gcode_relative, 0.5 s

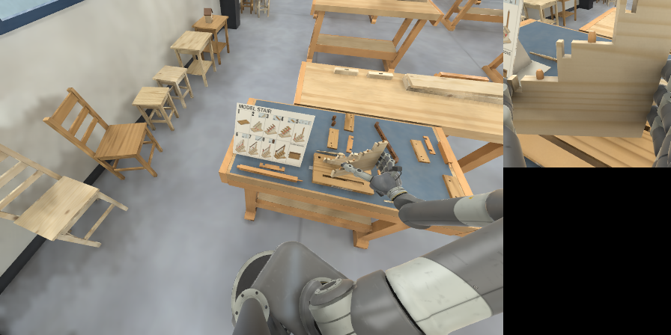R 677 67 201, 63 74 -25, 76 -64 1, 152, tips 0 -97 174, 30 86 178, 0 86 178, -30 86 178. Base. Camera -6 199 869, 42 33 -84, 62 -78 0

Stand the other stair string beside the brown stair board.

G91 G1 X-5.4 Y-12.0 Z-59.0 A8.8 B-7.2 C-22.1 S144.9
